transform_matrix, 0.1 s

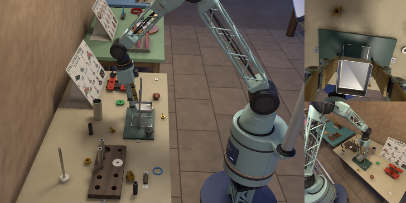R 632 -277 143, -21 6 -98, -27 -96 0, 85. Base. Camera 932 1166 1185, -22 -79 -57, -97 24 4
matrix: 0.939 -0.269 -0.213 0.632 -0.262 -0.963 0.061 -0.277 -0.222 -0.001 -0.975 0.143; gripper: 0.085
base: 0.000 0.000 0.000

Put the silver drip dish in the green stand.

matrix: 0.942 -0.268 -0.204 0.632 -0.262 -0.963 0.057 -0.277 -0.212 0.000 -0.977 0.111; gripper: 0.076
